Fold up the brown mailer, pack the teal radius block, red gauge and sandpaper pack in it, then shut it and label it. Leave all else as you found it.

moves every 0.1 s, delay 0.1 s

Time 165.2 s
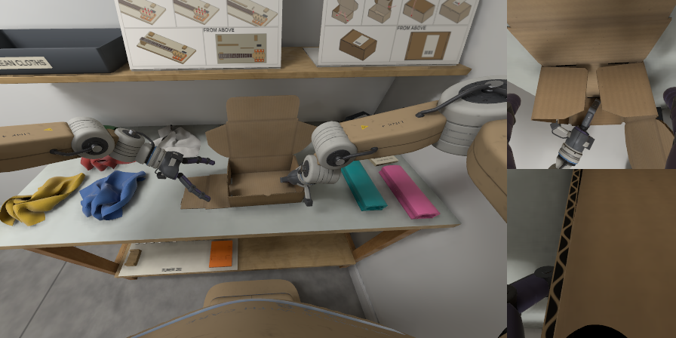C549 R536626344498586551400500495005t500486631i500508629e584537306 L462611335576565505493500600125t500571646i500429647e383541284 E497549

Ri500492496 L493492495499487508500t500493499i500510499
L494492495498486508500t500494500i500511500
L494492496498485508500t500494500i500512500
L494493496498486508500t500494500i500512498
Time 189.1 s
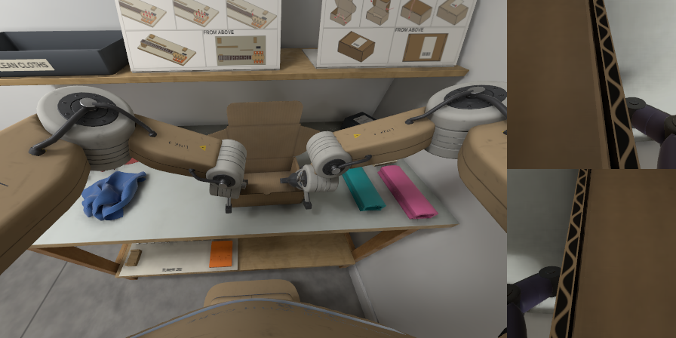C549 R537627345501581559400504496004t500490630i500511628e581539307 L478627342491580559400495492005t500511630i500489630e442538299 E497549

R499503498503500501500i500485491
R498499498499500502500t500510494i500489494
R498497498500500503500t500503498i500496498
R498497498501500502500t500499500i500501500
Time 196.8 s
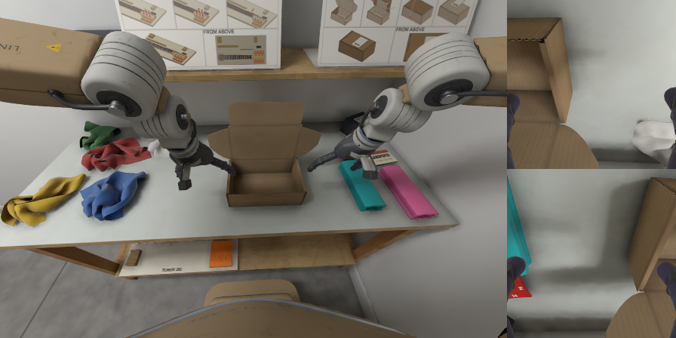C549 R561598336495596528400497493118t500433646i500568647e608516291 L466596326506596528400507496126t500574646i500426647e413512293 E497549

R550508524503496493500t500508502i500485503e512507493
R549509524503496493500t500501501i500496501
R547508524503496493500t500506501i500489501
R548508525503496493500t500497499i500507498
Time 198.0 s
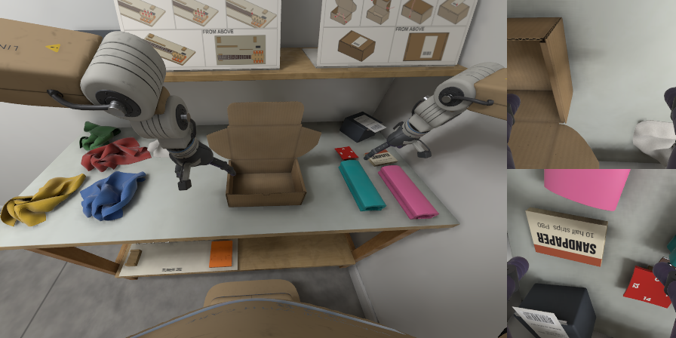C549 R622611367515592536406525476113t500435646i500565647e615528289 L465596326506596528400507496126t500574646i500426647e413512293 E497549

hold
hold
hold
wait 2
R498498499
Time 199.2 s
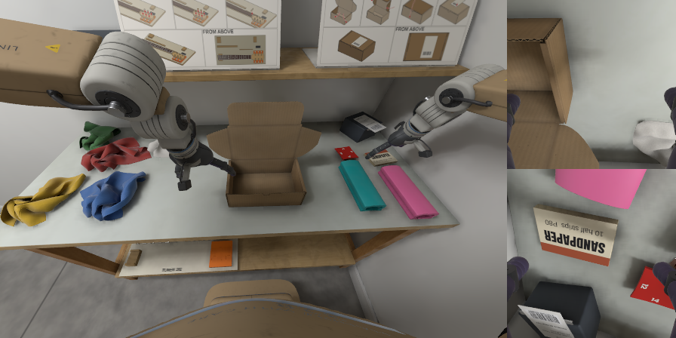C549 R623611368516591537407526476113t500435646i500565647e615529289 L465596326506596528400507496126t500574646i500426647e413512293 E497549

R517523511504501513500i500502500
R516520511504501512500
R510511506503501507500
R503503501502500503500
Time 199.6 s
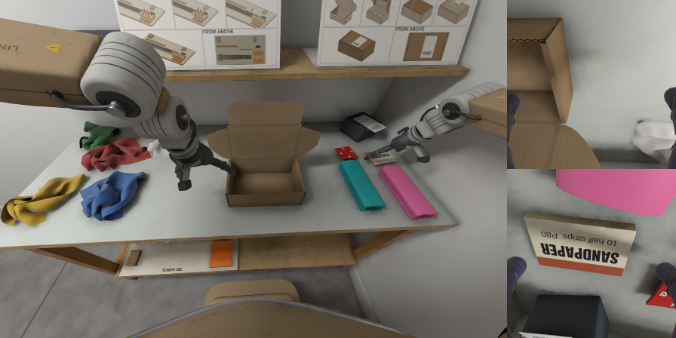C549 R629620372501591541403511478118t500433646i500567646e613538291 L465596326506596528400507496126t500574646i500426647e413512293 E497549

R499498498
hold
R499499499
R502506501501500503500
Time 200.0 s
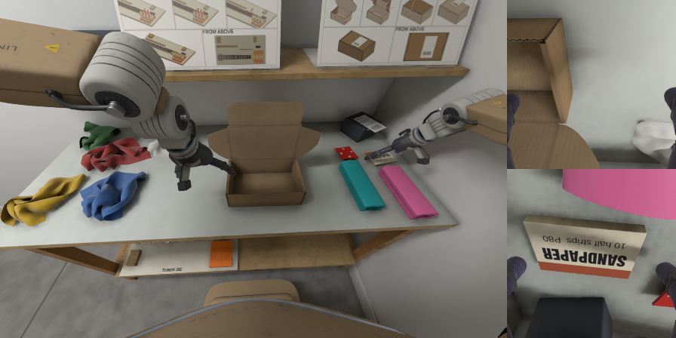C549 R630621373499591542403509478118t500433646i500567647e613540292 L465596326506596528400507496126t500574646i500426647e413512293 E497549

R505512502502500507500
R505512502502500507500
R504509501502500506500
R500503499
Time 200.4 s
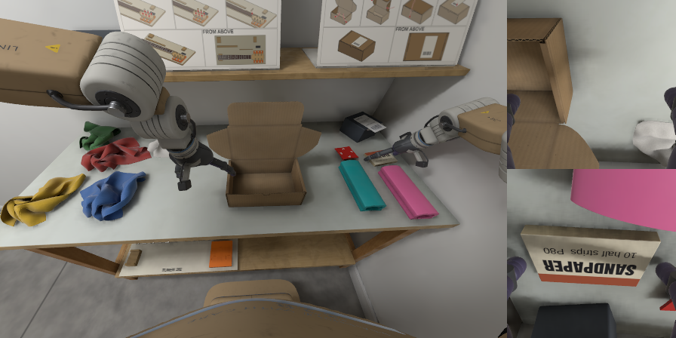C549 R632625375492590543402502478118t500433646i500567647e609547294 L465596326506596528400507496126t500574646i500426647e413512293 E497549

hold
Rt500507500i500495500
hold
Ri500495500
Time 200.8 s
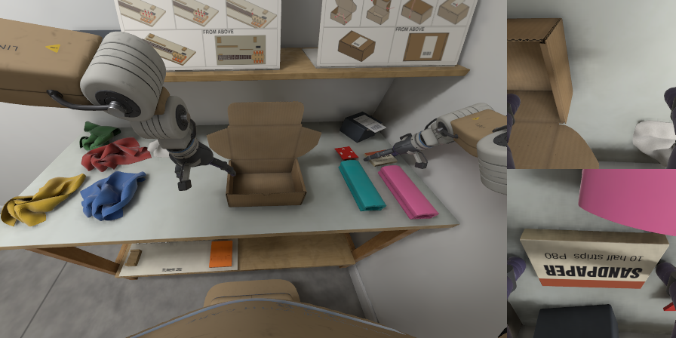C549 R632626375490589545402500478118t500433645i500567646e607550295 L465596326506596528400507496126t500574646i500426647e413512293 E497549

Rt500504501i500494500
Ri500494500
Rt500501501i500494501
Rt500499501i500493501
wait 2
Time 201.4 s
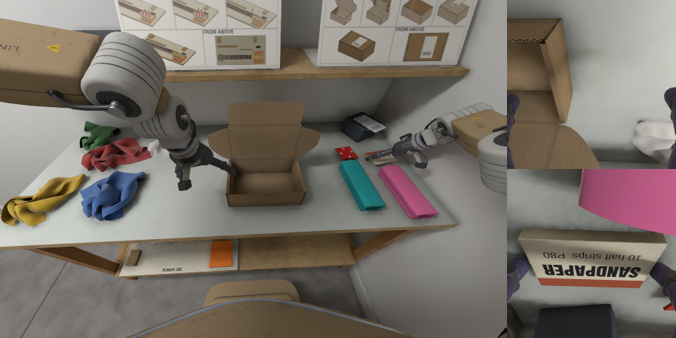C549 R632626376490589545402500478107t500436646i500560646e607550295 L465596326506596528400507496126t500574646i500426647e413512293 E497549

Ri500494500
hold
Ri500494500
Ri500494501
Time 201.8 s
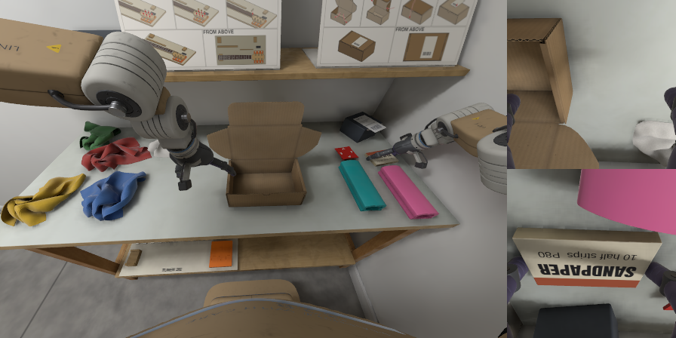C549 R632626376490589545402500478104t500435646i500556646e607550295 L466596326506596528400507496126t500574646i500426647e413512293 E497549

Rt500503500i500497501
Rt500509501i500489501
Rt500514502i500481501
Rt500517502i500475500
hold
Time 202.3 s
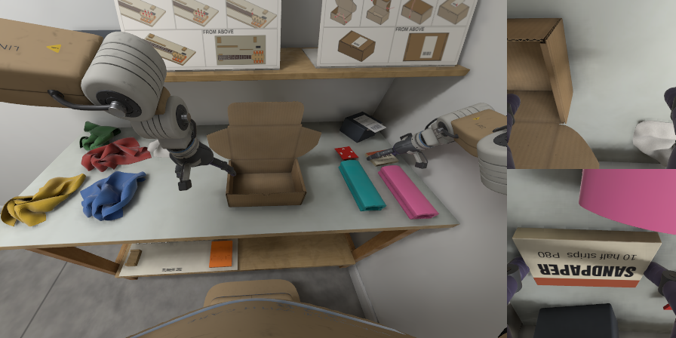C549 R632626376490589545402500478100t500437646i500554647e607550295 L465596326506596528400507496126t500574646i500426647e413512293 E497549

Rt500517501i500476499
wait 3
R492488492498501493500
R483474486496501486500
R475463481495499482500
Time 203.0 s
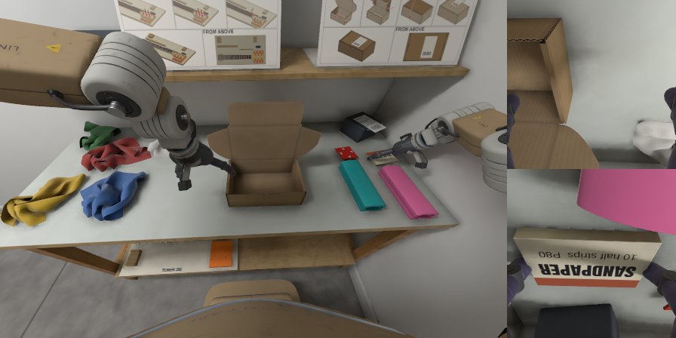C549 R632625375493590544402502479098t500439646i500554646e609547294 L465596326506596528400507496126t500574646i500426647e413512293 E497549

R472462476495499482500
R470466472496499486500
R469470470497500491500e507478490
R467477469e505482492
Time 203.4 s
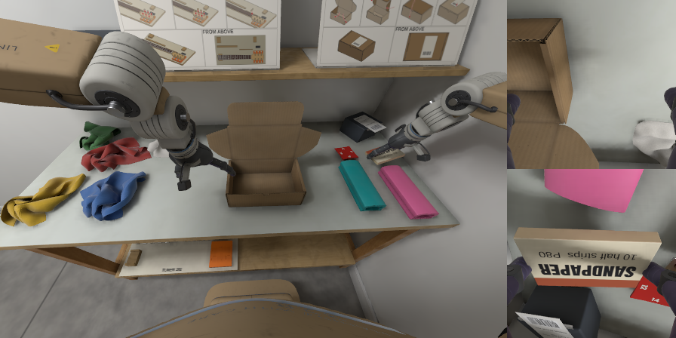C549 R621612366513591539405523478098t500439646i500554646e619534286 L465596326506596528400507496126t500574646i500426647e413512293 E497549

R464482470499501500500
R458487473500502503500
R454492478501504506500
R451495481502504507500
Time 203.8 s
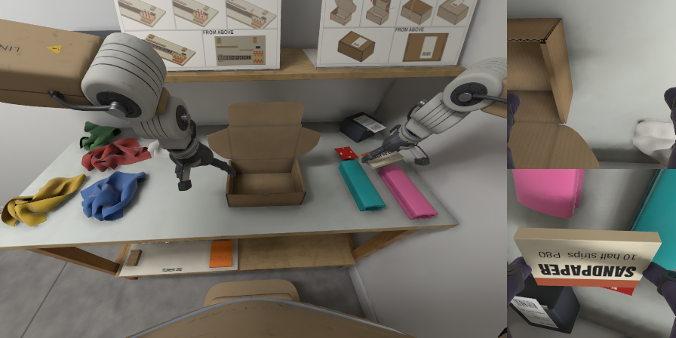C549 R607605355515591539405525479098t500439646i500554646e622529283 L465596326506596528400507496126t500574646i500426647e413512293 E497549

R451496482502504507500
R452496483502504507500e486489511
R451496483502504507500e483487513
R452495483502504506500e480486514
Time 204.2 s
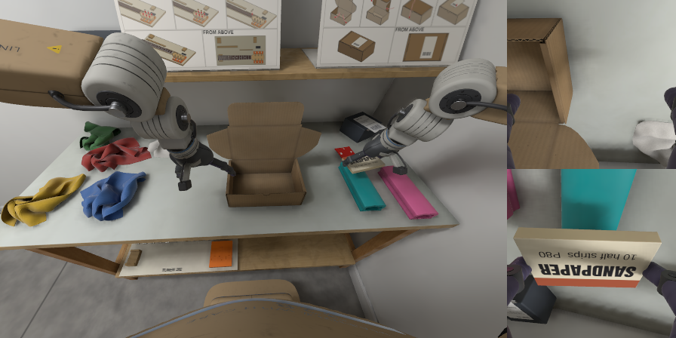C549 R587604348509591541402516486098t500439646i500554646e619527285 L465596326506596528400507496126t500574646i500426647e413512293 E497549

R451496482501504507500e477486515
R452496482501504507500
R452496483502504507500
R451496484502504506500e467488517
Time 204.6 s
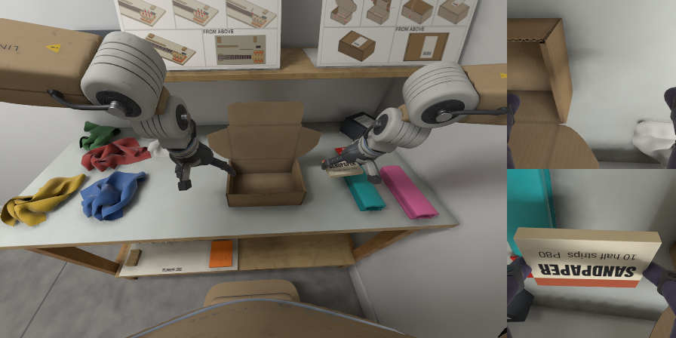C549 R567602341503590543401507492098t500439646i500554646e610521291 L465596326506596528400507496126t500574646i500426647e413512293 E497549

R451497486502503506500e462485516
R451498491
R450499496
R449499499e447493513
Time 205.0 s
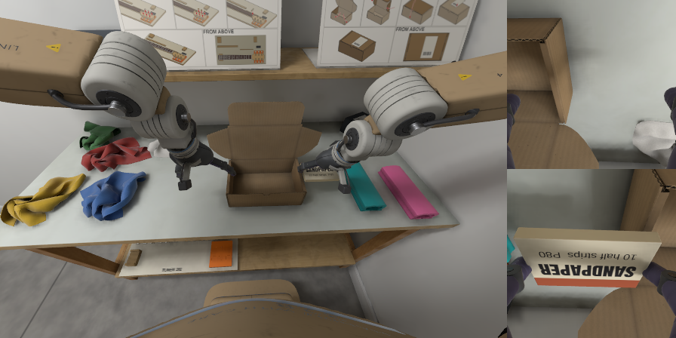C549 R547602336499589546400500497098t500439646i500554646e595516298 L466596326506596528400507496126t500574646i500426647e413512293 E497549

R449499500e446491508
R450499500e448495505
R451499501500500501500e452502503
R451500501
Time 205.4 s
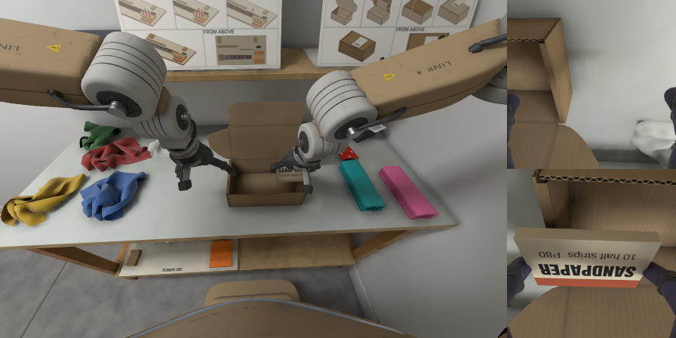C549 R526602336499589546400500497098t500439646i500554646e572513302 L466596326506596528400507496126t500574646i500426647e414512293 E497549

R454500500
R471499499
R490498499
hold
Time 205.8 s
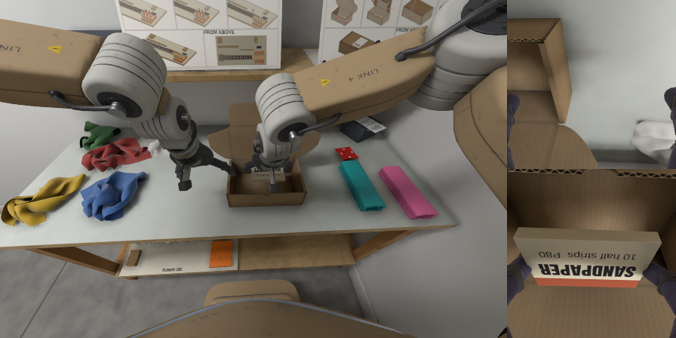C549 R509603337499589545400500497098t500439646i500554646e556515302 L466596326506596528400507496126t500574646i500426647e414512293 E497549

hold
R501499499
hold
R502499499
hold
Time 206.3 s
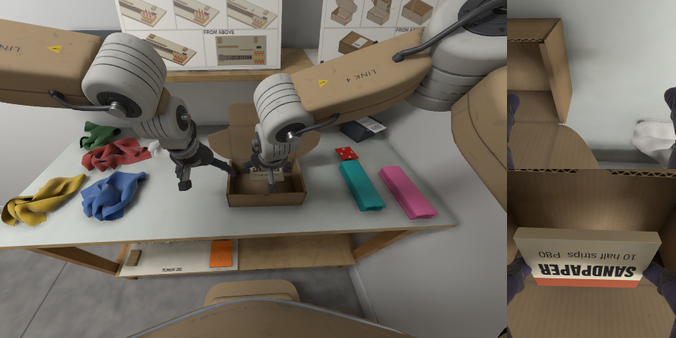C549 R508603337498589546400500497098t500439646i500554646e556515302 L466596326506596528400507496126t500574646i500426647e414512293 E497549

R502499499
hold
hold
R500512499
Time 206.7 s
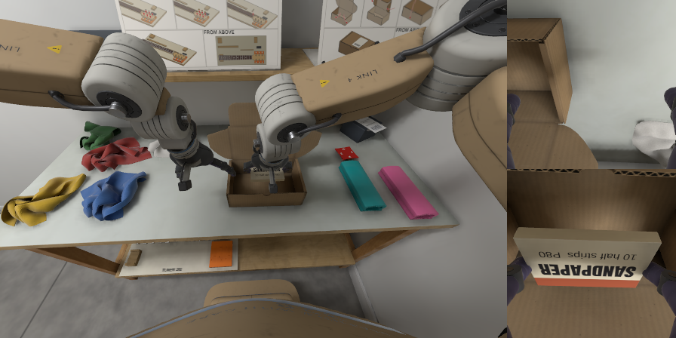C549 R509603337498589546400499497098t500439646i500554646e556515302 L466596326506596528400507496126t500574646i500426647e414512293 E497549

R500526499
R501534499
R501533499
R501530498e493520503
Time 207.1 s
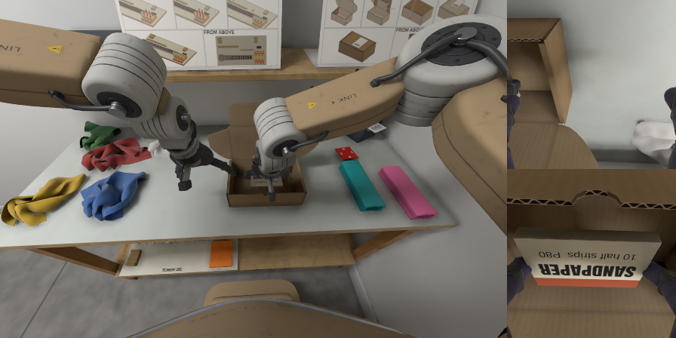C549 R509614337498589545400500497098t500439646i500554646e555522304 L466596326506596528400507496126t500574646i500426647e414512293 E497549

R501526498
R500520498
R501514498t500512502i500482500
R501506499t500504501i500494501
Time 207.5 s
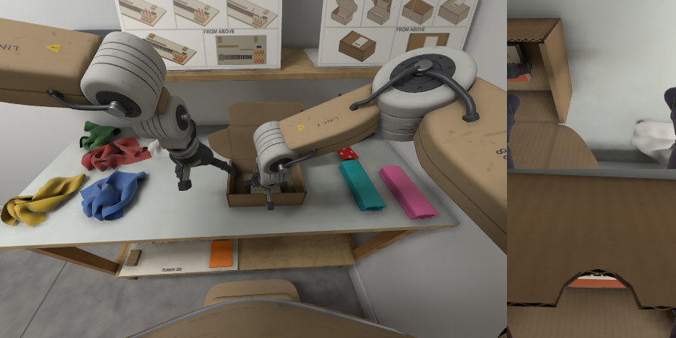C549 R509624337498589546400500497098t500439646i500554646e553529305 L466596326506596528400507496126t500574646i500426647e414512293 E497549

Rt500499500i500501500
R500500499t500497500i500503500
Rt500496500i500505500
Rt500489500i500518500
Rt500489499i500520499
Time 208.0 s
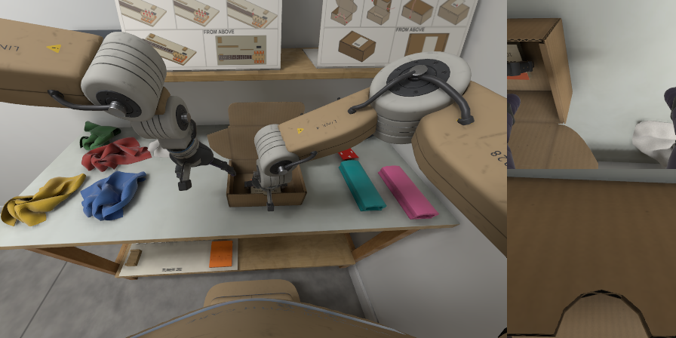C549 R509625337498589546400499497104t500434646i500555646e553531305 L466596326506596528400507496126t500574646i500426647e414512293 E497549

Rt500497500i500519498
Ri500505499
Rt500504501i500497501
Rt500504500i500494501
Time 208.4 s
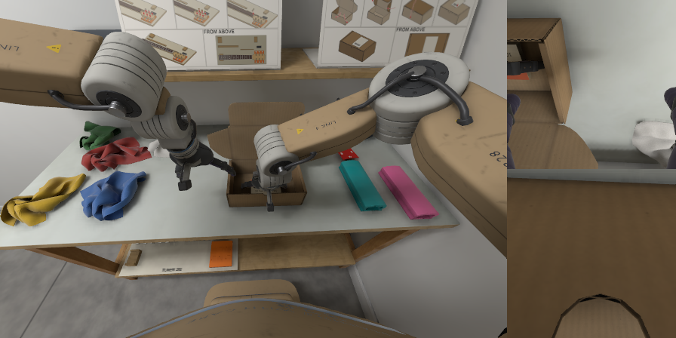C549 R509626337498589546400500497126t500426646i500577645e553531305 L466596326506596528400507496126t500574646i500426647e414512293 E497549

hold
R500499499500501500500t500503500i500498500
Rt500503501
hold
